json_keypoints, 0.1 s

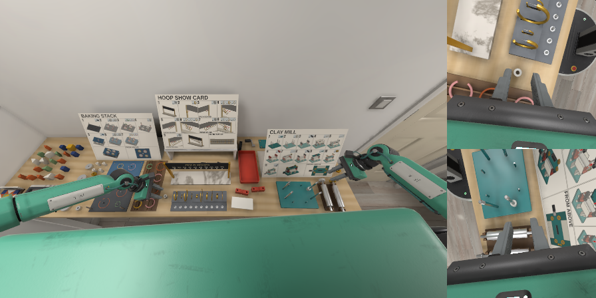R 413 -562 157, 4 41 -91, 100 -8 0, 30. L 403 304 84, 1 -41 -91, -100 -2 0, 34. Base. Camera 126 -6 836, 58 -4 -82, -6 -100 0
{"right": {"points": [408.7, -611.1, 266.2, 388.3, -560.1, 156.7, 437.7, -564.1, 156.8]}, "left": {"points": [401.5, 353.2, 193.8, 376.0, 303.3, 84.4, 429.6, 304.4, 84.5]}, "base": [0.0, 0.0, 0.000]}

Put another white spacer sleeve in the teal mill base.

{"right": {"points": [408.8, -611.0, 266.2, 388.4, -559.9, 156.7, 437.8, -564.0, 156.8]}, "left": {"points": [404.5, 352.4, 166.1, 377.6, 301.7, 57.1, 433.6, 302.8, 57.1]}}
